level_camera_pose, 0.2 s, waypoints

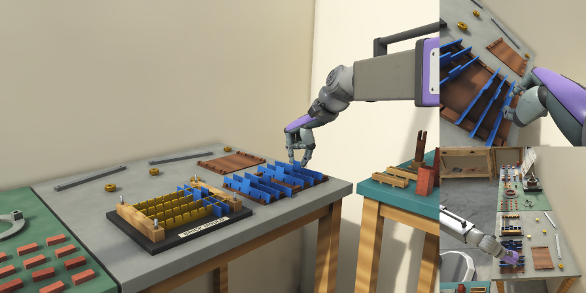R 193 296 913, 0 100 0, -63 0 77, 4, tips 15 29 122, 16 64 123, 7 33 78, -9 29 71, -17 30 61. Base. Camera 337, 0 27 96, 100 1 0
R548574478500600500437500577004t500500500i500500500m500500500r500500500l500500500 B500500500

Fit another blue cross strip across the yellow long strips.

R548568478500600500437500577000t501512496i501488497m500499496r500499496l500500497
